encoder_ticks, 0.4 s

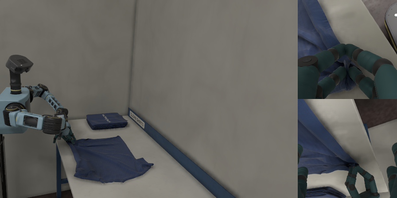R joints 94 43 -108 132 -106 53 108, 347 -17 916, 11 41 -91, -97 26 -1, 112, tips 18 -66 131, 19 66 131, -19 66 131, -19 -67 131. L joints 65 77 -97 129 -96 35 -161, 362 144 848, 16 -59 -79, -87 29 -39, 0, tips 19 2 131, 19 -7 132, -19 -8 133, -19 8 133. Torso joints 692. Base. Camera 368 -1792 1750, 30 92 -27, 96 -28 9
3121,2538,823,3551,845,2650,3274,112,18,-66,131,19,66,131,-19,66,131,-19,-67,131,2783,2920,949,3512,957,2449,221,0,19,2,131,19,-7,132,-19,-8,133,-19,8,133,692,0,0,2048

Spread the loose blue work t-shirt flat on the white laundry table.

3121,2538,823,3552,845,2650,3274,112,18,-66,131,19,66,131,-19,65,131,-19,-67,131,2776,2935,944,3531,940,2442,230,0,19,-25,113,19,33,102,-19,33,102,-19,-33,102,692,0,0,2048
